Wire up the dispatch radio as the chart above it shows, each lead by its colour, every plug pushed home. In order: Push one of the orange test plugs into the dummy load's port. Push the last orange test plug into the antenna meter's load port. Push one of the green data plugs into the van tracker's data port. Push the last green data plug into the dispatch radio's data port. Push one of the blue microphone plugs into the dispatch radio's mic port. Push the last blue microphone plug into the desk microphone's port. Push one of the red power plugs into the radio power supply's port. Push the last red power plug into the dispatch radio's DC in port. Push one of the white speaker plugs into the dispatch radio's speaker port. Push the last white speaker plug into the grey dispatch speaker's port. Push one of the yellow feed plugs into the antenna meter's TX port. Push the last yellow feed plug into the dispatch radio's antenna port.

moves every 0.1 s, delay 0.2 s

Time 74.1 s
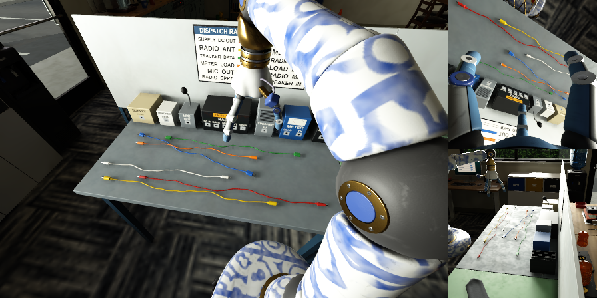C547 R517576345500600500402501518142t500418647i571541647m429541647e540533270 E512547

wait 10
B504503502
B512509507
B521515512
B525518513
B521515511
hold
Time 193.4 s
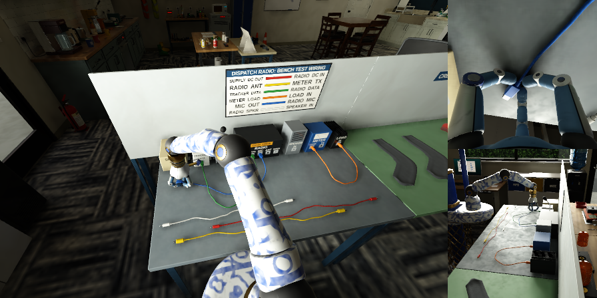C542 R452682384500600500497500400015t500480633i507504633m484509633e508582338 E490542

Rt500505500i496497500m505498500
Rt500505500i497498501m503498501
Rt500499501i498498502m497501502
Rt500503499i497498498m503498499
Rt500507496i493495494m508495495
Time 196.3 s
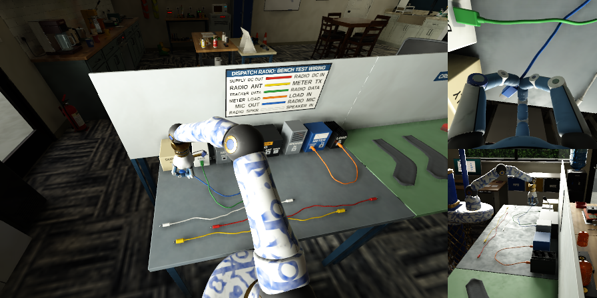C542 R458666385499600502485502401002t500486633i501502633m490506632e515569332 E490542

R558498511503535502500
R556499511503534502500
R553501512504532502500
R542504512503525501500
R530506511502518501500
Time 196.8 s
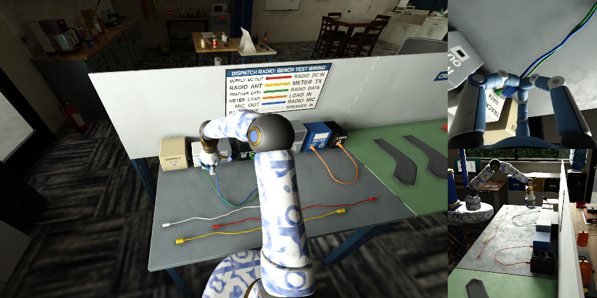C542 R489663392498599510428505431002t500486633i501502633m490506632e528559326 E490542

R518510511501512501500
R511512510501508500500
R504515511
R500518512
R498518512500500500500
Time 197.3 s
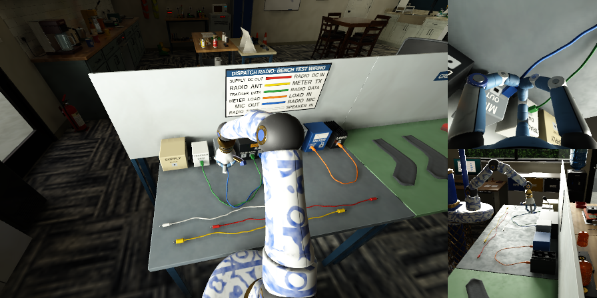C542 R503666398499599514410505456002t500486633i501502633m490506632e531559327 E490542

R498516510
R498509505
R499503502
hold
hold
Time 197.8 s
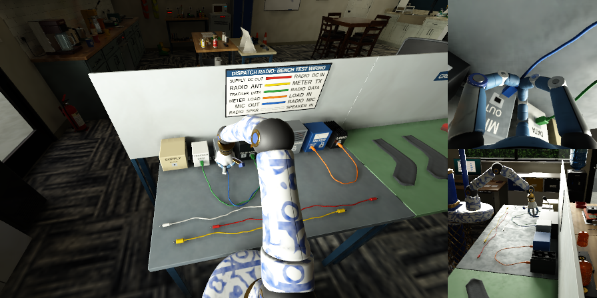C542 R503675403500599514409506458002t500486633i501502633m490506632e530566333 E490542

R500498502501502499500
R500496504501504498500
hold
R500499502
hold
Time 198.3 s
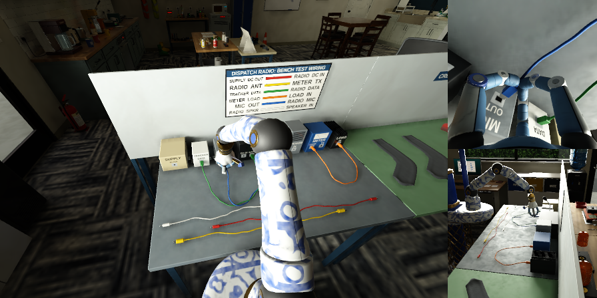C542 R503674404502599515408507461002t500486633i501502633m490506632e528566333 E490542

hold
hold
R500499501
R500498502
R499500503
R498501504
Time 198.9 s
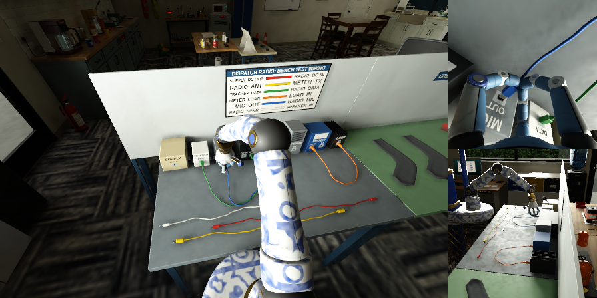C542 R503674405502599515408508461002t500486633i501502633m490506632e528567333 E490542

R498502505
R498502504
R499501504
R499499505
R500498504
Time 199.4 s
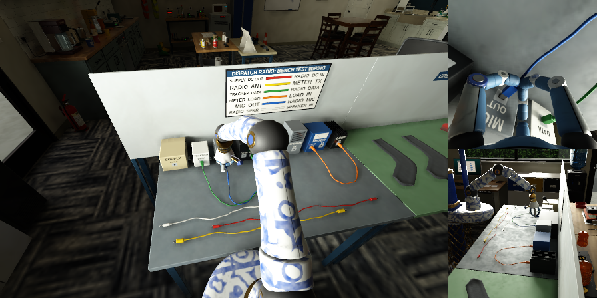C542 R502674407502599515408508461002t500486633i501502633m490506632e528568334 E490542

R500498503500500501500
R500496503499500502500
R500496503499500502500
R500496502500500502500
R501497502500500502500m504497497
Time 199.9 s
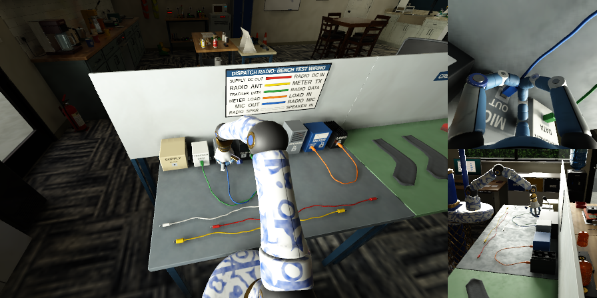C542 R501674408501599514408507461003t500486633i502502633m490507632e528569335 E490542

R501498502t500505498i494496495m505496497
Rt500506497i494495494m505496496
Ri493495494m506495496
Rt500507496i492494493m507495495
R500499502501499500500i491494492
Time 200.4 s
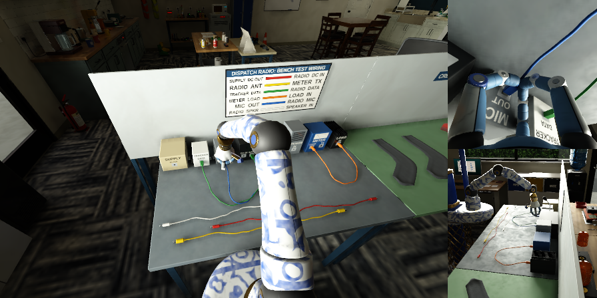C542 R502673409499599514408504461002t500487633i502502633m491507632e529569335 E490542

R500499501504499498500t500508495i490493492m508494494
R500500501507500497500i490493491m509494493
R499500503509500501500t500509494i489492490m509493493
R499499505508500504500i488492489m510493492
R499499506506500499500t500510494
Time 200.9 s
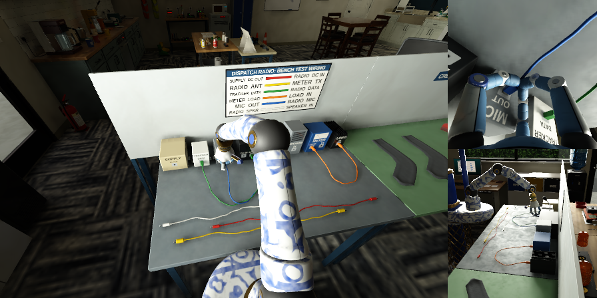C542 R502673409501598520408509461001t500487633i502502633m491506632e528567334 E490542

R498500507504500494500t500510493i487491488m511492491
R497499509501500498500t500511493i486491487
R499498509499500505500m512492490
R499498510500499502500t500512492i485490486m513491489
R497498510502499495500i484490485
